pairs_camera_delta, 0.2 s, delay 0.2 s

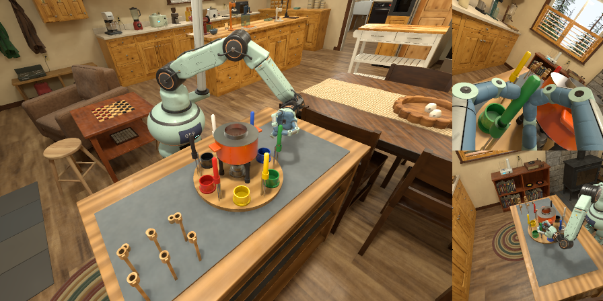R 189 -65 772, -45 57 -69, -89 -24 38, 10, tips 0 -19 132, 5 8 131, -8 8 130. Base. Camera 639, -6 -79 -61

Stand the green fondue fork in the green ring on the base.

position x=+1 y=+9 z=+7 rotation rx=+0.1 ry=+0.0 rz=-0.1 grip=-10 thumb thumb_x=+0 thumb_y=+7 thumb_z=-4 index index_x=-4 index_y=-7 index_z=-5 middle middle_x=+5 middle_y=-5 middle_z=-5 | base forward=+0 left=+0 turn_left=+0.0
